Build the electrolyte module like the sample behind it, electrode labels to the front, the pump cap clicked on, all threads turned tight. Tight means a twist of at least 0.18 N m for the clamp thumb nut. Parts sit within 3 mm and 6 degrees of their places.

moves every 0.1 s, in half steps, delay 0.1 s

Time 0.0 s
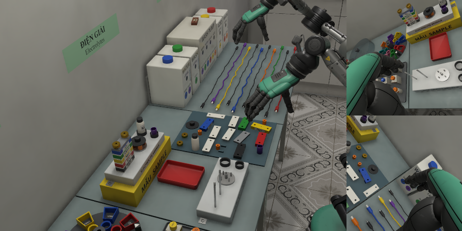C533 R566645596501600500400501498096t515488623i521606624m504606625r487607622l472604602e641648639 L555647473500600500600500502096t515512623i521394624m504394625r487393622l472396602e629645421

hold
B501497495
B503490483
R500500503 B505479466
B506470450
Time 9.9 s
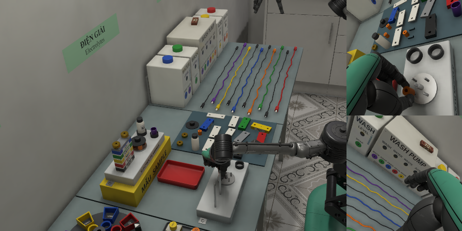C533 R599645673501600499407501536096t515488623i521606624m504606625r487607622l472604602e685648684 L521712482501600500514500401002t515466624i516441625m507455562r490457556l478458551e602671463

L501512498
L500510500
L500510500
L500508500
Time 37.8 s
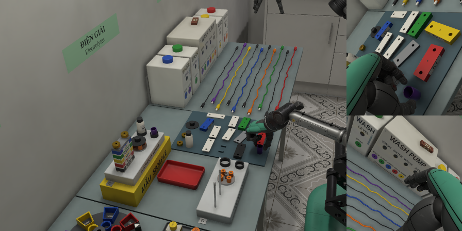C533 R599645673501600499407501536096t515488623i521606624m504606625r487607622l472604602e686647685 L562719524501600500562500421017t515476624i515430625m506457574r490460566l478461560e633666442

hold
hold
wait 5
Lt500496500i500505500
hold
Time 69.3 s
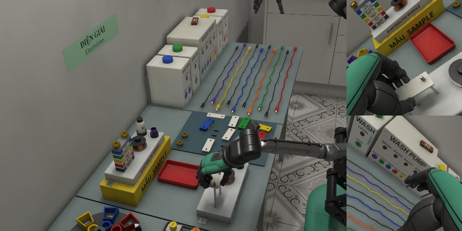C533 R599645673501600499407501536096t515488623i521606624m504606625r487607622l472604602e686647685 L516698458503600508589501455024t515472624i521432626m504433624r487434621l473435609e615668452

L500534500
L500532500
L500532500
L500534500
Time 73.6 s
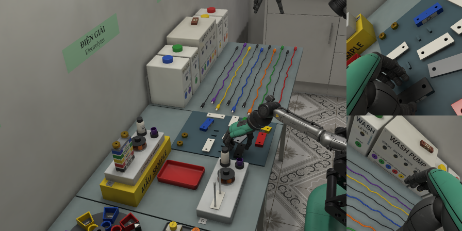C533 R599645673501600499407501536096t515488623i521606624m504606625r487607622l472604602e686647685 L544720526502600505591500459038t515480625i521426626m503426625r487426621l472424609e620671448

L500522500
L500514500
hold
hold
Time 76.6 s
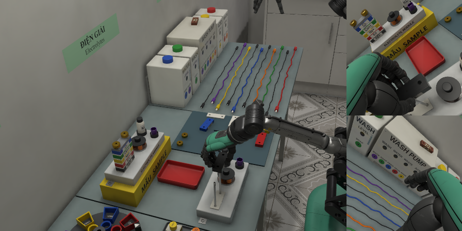C533 R599645673501600499407501536096t515488623i521606624m504606625r487607622l472604602e686647685 L519687467502600505589500455024t515473624i521433626m504433625r487434622l472436610e616668451

L490506475
L497502492t500481494i500512497
hold
Li500511497
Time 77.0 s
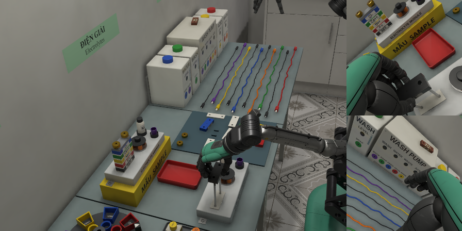C533 R599645673501600499407501536096t515488623i521606624m504606625r487607622l472604602e686647685 L516689461502600505589500455024t515473624i521433626m504433625r487434622l472436610e614668453

hold
L501500498500498503500
L503502500502496504500
L504506498
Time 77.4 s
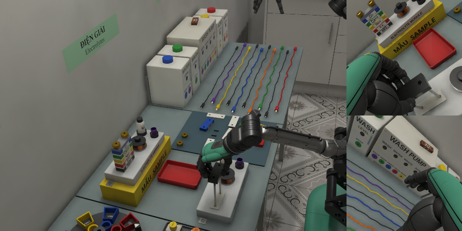C533 R599645673501600499407501536096t515488623i521606624m504606625r487607622l472604602e686647685 L516689461501600504590501455025t515473624i521433626m504433625r487434622l472436610e614668452

L501508498
L500508500
L500508500
hold
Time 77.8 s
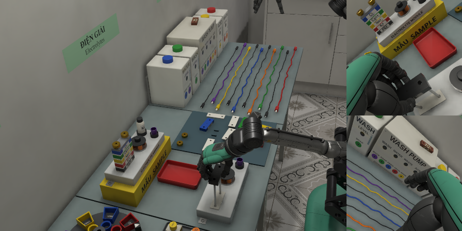C533 R599645673501600499407501536096t515488623i521606624m504606625r487607622l472604602e686647684 L516691461500600505590502456025t515473624i521433626m504433625r487434622l472436610e616668451

hold
hold
L500506500
L500514500
L500522500
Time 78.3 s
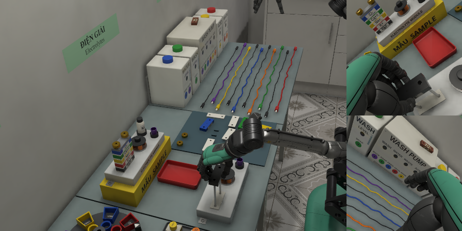C533 R599645673501600499407501536096t515488623i521606624m504606625r487607622l472604602e686647684 L516692460500600505590502456025t515473624i521433626m504433625r487434622l472436610e616668451

L500528500
L500532500
L500532500
L502530501
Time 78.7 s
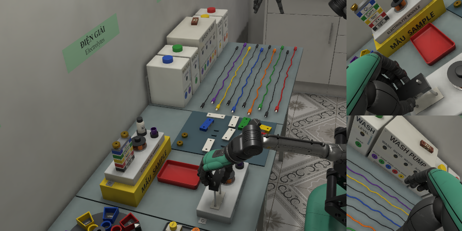C533 R599645673501600499407501536096t515488623i521606624m504606625r487607622l472604602e686647684 L516698460500600505590502456025t515473624i521433626m504433625r487434622l472436610e618669450

L500532500
L500532500
L500532500
L500530500
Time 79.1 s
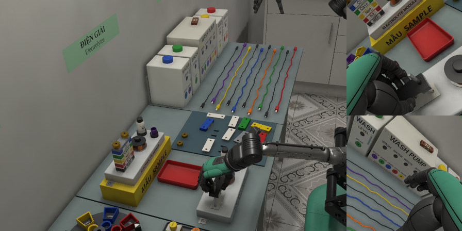C533 R599645673501600499407501536096t515488623i521606624m504606625r487607622l472604602e686647685 L516704460501600505590502456025t515473624i521433626m504433625r487434622l472436610e619669449

L502532501
L500532500
L500530500
L500524500
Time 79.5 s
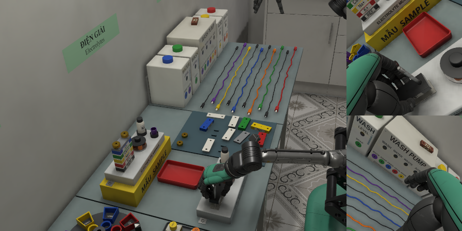C533 R599645673501600499407501536096t515488623i521606624m504606625r487607622l472604602e686647685 L516712460500600505590502456025t515473624i521433626m504433625r487434622l472436610e620670449

L500516500
L500508500
hold
hold
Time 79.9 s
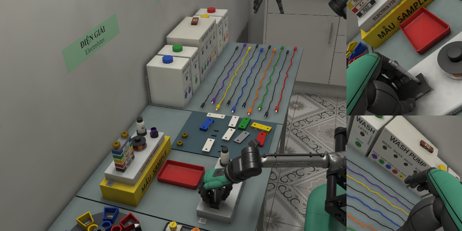C533 R599645673501600499407501536096t515488623i521606624m504606625r487607622l472604602e686647684 L516715460500600505590502456025t515473624i521433626m504433625r487434622l472436610e620670448

Lt499486496i500508498m501503499
L500496500t500495499i500503500m500501500r500501500
Lt500501500i500499500m500499500r500499500l500499500
L502494501t500501500i500499500r500498500l500498500
L503480505t500501500i500498500m500498500r500498500l500497500
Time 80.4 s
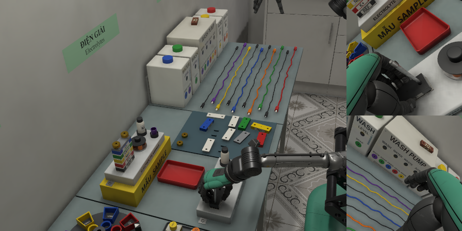C533 R599645673501600499407501536096t515488623i521606624m504606625r487607622l472604602e686647685 L516715460500600505590502456027t515474624i521432626m504432625r487434622l472435610e620670448

L504464511t500502500i500497500m500497500r500497500l500497500
L506458529500502500500t500506500i500495500m500494500r500493500l500493500
L512462550t500505500m500496500l500490500
L520464581501502498500l500492500
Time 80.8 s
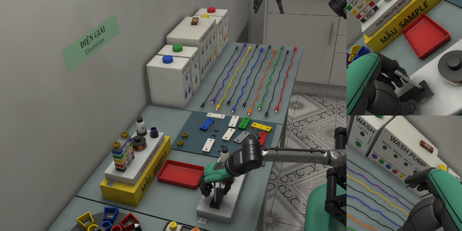C533 R599645673501600499407501536096t515488623i521606624m504606625r487607622l472604602e686647684 L517709463500600505590502456033t515477624i521428626m504429625r487430622l472431610e620670448

L526466605501504498500
L530466621
L531468625501504498500
L530470624501504498500
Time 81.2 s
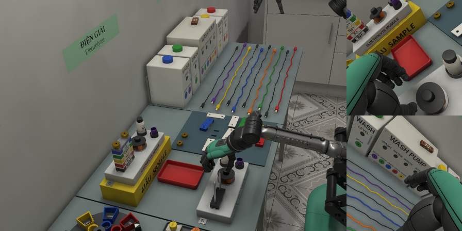C533 R599645673501600499407501536096t515488623i521606624m504606625r487607622l472604602e686647684 L521702483501600505589502454039t515480624i521426626m504427625r487426622l472423610e621669448

L529480618501504498500
L526500610501504498500
L526520607501504498500e473510519
L526542610501504498500e470512522
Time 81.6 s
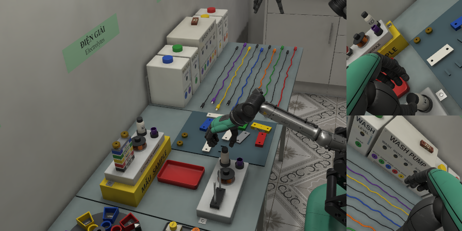C533 R599645673501600499407501536096t515488623i521606624m504606625r487607622l472604602e686647685 L527698508502600506588501452039t515480624i521426626m504427625r487426622l472423610e617670450

L528552614501504498500
L528560617500504497500
L526558616501504498500
L524552603501504498500
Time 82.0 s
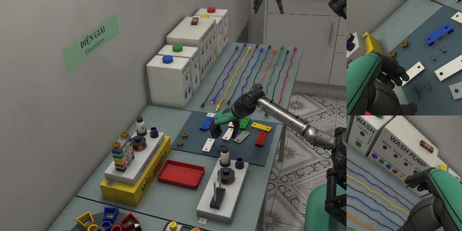C533 R599645673501600499407501536096t515488623i521606624m504606625r487607622l472604602e686648685 L533710535504600506586500449039t515480624i521426626m504427625r487426622l472423610e607676458

L521544585
L517530563
L511520542500502500500
L506510521
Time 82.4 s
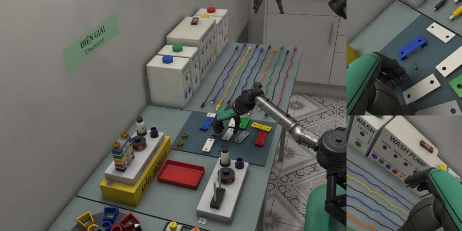C533 R599645673501600499407501536096t515488623i521606624m504606625r487607622l472604602e686648685 L536718550504600506585499448039t515480624i521426626m504427625r487426622l472423610e602680464

hold
hold
hold
L498512499t500499500i500501499r501501500l500501500
L498526499
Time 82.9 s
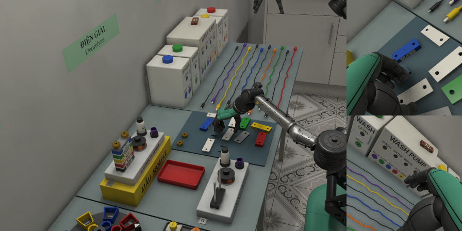C533 R599645673501600499407501536096t515488623i521606624m504606625r487607622l472604602e686648685 L537719553504600506585499447039t515480624i521426626m504427625r487426622l472423610e601681466

L500530500
L501524498
L501514498503500500500
hold
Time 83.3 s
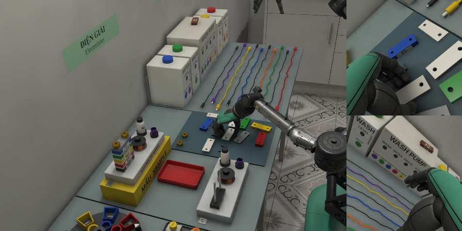C533 R599645673501600499407501536096t515488623i521606624m504606625r487607622l472604602e686648684 L537724553504600506585499447037t515479624i521427625m504427625r488426622l472424610e602683466

L500500500500500500500
hold
hold
Lt500497500i500502500m500502500r500503500l501502500
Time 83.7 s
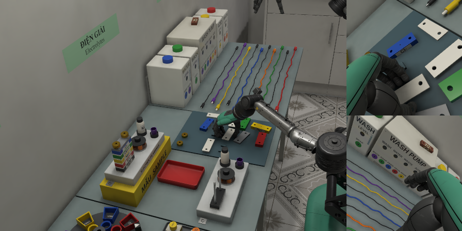C533 R599645673501600499407501536096t515488623i521606624m504606625r487607622l472604602e686648684 L537725553505600506585500447037t515479624i521427625m504427625r488426622l472424610e602683465

Lt500495500i500507500m500504500r500505500l501507500
Lt500495500i500506500r500505500l500505500
Lt500495500m500504500r500505500l500504500
Lt500496500i500504500m500504500r500504500l500504500
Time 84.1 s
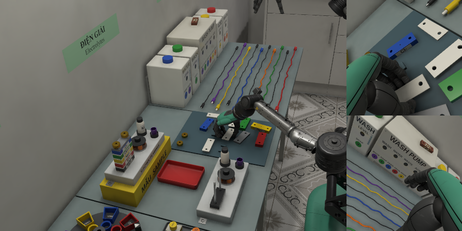C533 R599645673501600499407501536096t515488623i521606624m504606625r487607622l472604602e686648685 L537725553504600506585500447028t515475625i521432625m504431625r488431622l472429610e602683465

Lt500501500i500499501m500504501
Lt500497499i500501500m500499500r500503500l500504500
Lt501490498i500503499m500499500
Lt501484496i500506498m500500499
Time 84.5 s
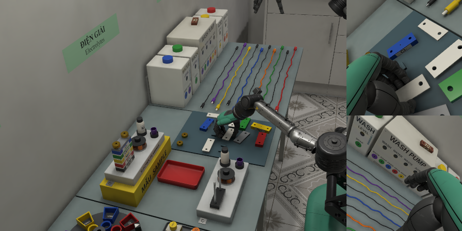C533 R599645673501600499407501536096t515488623i521606624m504606625r487607622l472604602e686648685 L537725553504600506585500447027t515475624i521432626m504433625r488435622l472434610e602683465

Li499507498m500502499r500503499
L500496500t501486496i499509498m500504499l500501500
L500482497
L498462490t500487497
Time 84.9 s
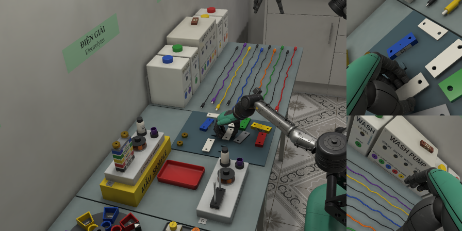C533 R599645673501600499407501536096t515488623i521606624m504606625r487607622l472604602e686648685 L537725553505600506585499447024t516472624i521432625m504433625r488435622l472435610e602683465

L494450471
L490446451e515470476
L482444426500498500500
L476440405
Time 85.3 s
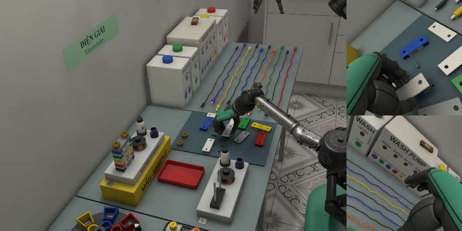C533 R599645673501600499407501536096t515488623i521606624m504606625r487607622l472604602e686647685 L535715545504600507585500447024t516472624i521432625m504433625r488435622l472435610e604679463

L474438393500498500500
L474436387500498500500
L474440387500498500500t499486496i500508498
L474448384500498500500
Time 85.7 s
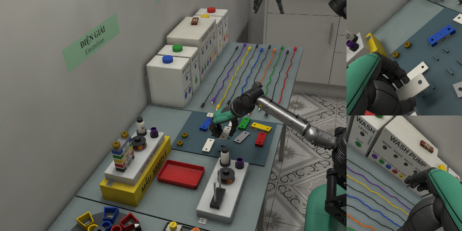C533 R599645673501600499407501536096t515488623i521606624m504606625r487607622l472604602e686647685 L530702523504600507586500449024t516472624i521432625m504433625r488435622l472435610e611673455

L472456380500496500500
L472464377
L469468377
L469470377500498500500
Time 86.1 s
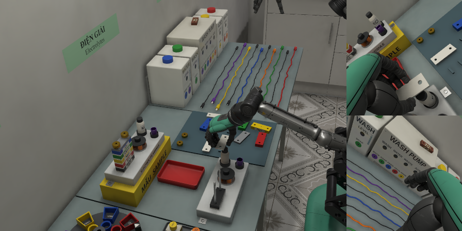C533 R599645673501600499407501536096t515488623i521606624m504606625r487607622l472604602e686647685 L525693498504600507587500450024t515472624i521432625m504433625r488435622l472435610e617670451

L472476377500496500500
L472482380
L476494394
L478506412497498500500
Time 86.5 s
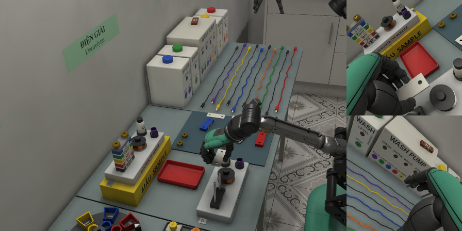C533 R599645673501600499407501536096t515488623i521606624m504606625r487607622l472604602e686647685 L519689473504600508588500452024t515472624i521432625m504433625r488435622l472435610e616669451

L484514436
L489512458t498486496e495496506
L496508480
hold
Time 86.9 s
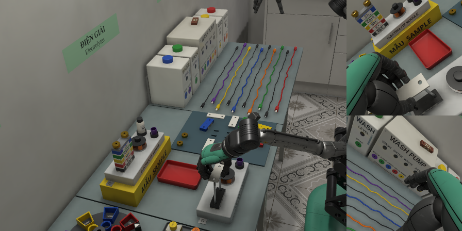C533 R599645673501600499407501536096t515488623i521606624m504606625r487607622l472604602e686647685 L516691461504600507588500453024t515472624i521432625m504433625r488435622l472435610e613669453

hold
L500498500
hold
hold
L503502500502496501500
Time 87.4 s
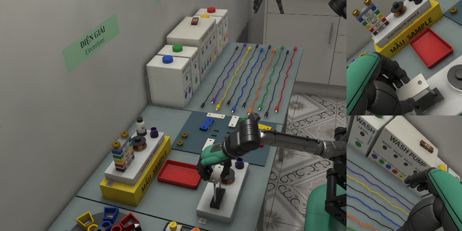C533 R599645673501600499407501536096t515488623i521606624m504606625r487607622l472604602e686647685 L516691460504600507588500453024t514472624i521433625m504433625r488435622l472435610e613669453

L503504500502494501500
L503506500502496501500
L502508501
L500510500
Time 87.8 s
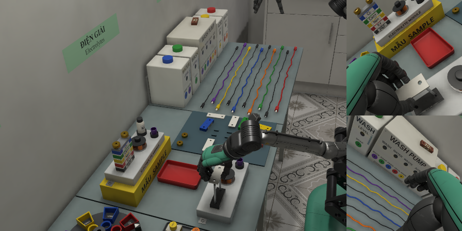C533 R599645673501600499407501536096t515488623i521606624m504606625r487607622l472604602e686647685 L516692461503600508589501455024t514472624i521433625m504433625r488435622l472435610e615669452

L500508500
hold
hold
hold
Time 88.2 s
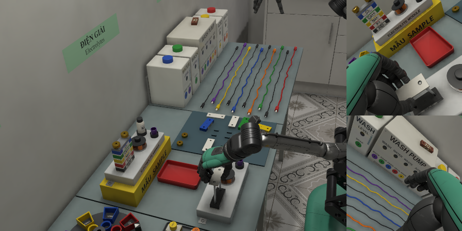C533 R599645673501600499407501536096t515488623i521606624m504606625r487607622l472604602e686647685 L516694461503600508589501455024t514472624i521433625m504433625r488435622l472435610e615669452

L501506498
L501514498
L501524498
L500530500
L500534500
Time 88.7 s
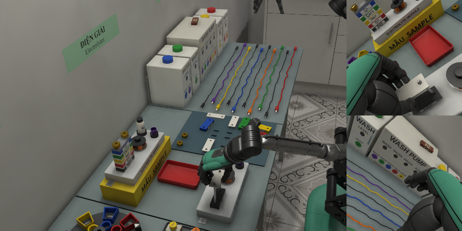C533 R599645673501600499407501536096t515488623i521606624m504606625r487607622l472604602e686647685 L516696460503600508589501455024t514472624i521433625m504433625r488435622l472435610e616669451

L500534500
L500532500
L500532500
L500534500
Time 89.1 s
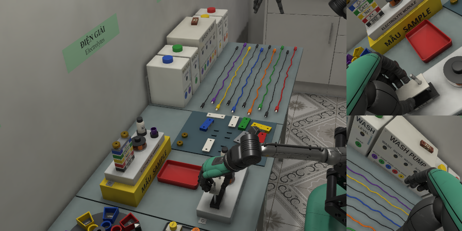C533 R599645673501600499407501536096t515488623i521606624m504606625r487607622l472604602e686647685 L516703460503600508589501455024t514472624i521433625m504433625r488435622l472435610e617670450

L500534500
L502534501
L502530501t500486496
L500524500
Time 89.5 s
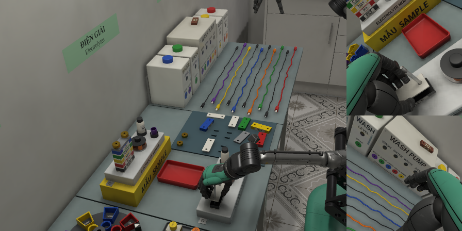C533 R599645673501600499407501536096t515488623i521606624m504606625r487607622l472604602e686647685 L516711461503600508589501455024t514472624i521433625m504433625r488435622l472435610e618671449

L501518498
hold
hold
L500502500
